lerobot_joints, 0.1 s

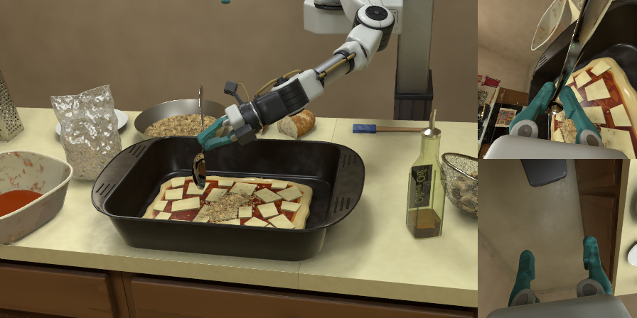R joints -36 22 -4 105 2 53 31, 400 44 268, 0 0 -100, 0 100 0, 72. L joints 122 114 91 65 131 -32 -140, 274 754 140, 85 38 -37, -16 -48 -86, 7. Torso joints 850. Camera -106 1836 697, 25 -85 -47, -97 -24 -7
{"right_j1.pos": -36.1, "right_j2.pos": 22.0, "right_j3.pos": -3.8, "right_j4.pos": 105.0, "right_j5.pos": 1.9, "right_j6.pos": 53.1, "right_j7.pos": 31.4, "right_grip.pos": 100, "left_j1.pos": 121.7, "left_j2.pos": 113.7, "left_j3.pos": 90.7, "left_j4.pos": 65.1, "left_j5.pos": 131.4, "left_j6.pos": -31.8, "left_j7.pos": -139.8, "left_grip.pos": 10, "t1.pos": 849.8}

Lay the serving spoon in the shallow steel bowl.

{"right_j1.pos": -36.1, "right_j2.pos": 22.0, "right_j3.pos": -3.8, "right_j4.pos": 105.0, "right_j5.pos": 1.9, "right_j6.pos": 53.1, "right_j7.pos": 31.4, "right_grip.pos": 100, "left_j1.pos": 124.7, "left_j2.pos": 100.9, "left_j3.pos": 80.2, "left_j4.pos": 80.1, "left_j5.pos": 125.2, "left_j6.pos": -27.0, "left_j7.pos": -123.9, "left_grip.pos": 0, "t1.pos": 850.0}
